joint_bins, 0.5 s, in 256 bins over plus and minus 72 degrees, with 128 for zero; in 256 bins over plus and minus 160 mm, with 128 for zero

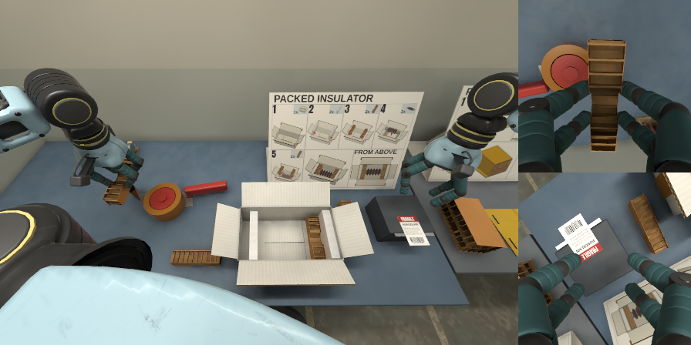R joints 94 43 -94 84 103 -100 -40, 485 -222 999, -24 0 -97, 14 99 -3, 46, tips 19 -31 131, 19 31 131, -19 31 131, -19 -31 131. L joints 78 121 -77 141 88 -92 -45, 248 441 1003, -2 17 -99, -41 90 16, 25, tips 18 21 131, 19 -20 131, -19 -21 131, -19 21 131. Torso joints 714. Base. Head 23 54. Camera 119 29 1404, 54 22 -81, 38 -92 0

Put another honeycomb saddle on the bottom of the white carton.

128 128 128 129 128 128 128 104 128 128 128 128 128 128 128 128 128 128 128 128 123 62 136 127 125 97 190 24 128 128 128 128 128 128 128 128 128 128 128 128 128 128 128 128 128 128
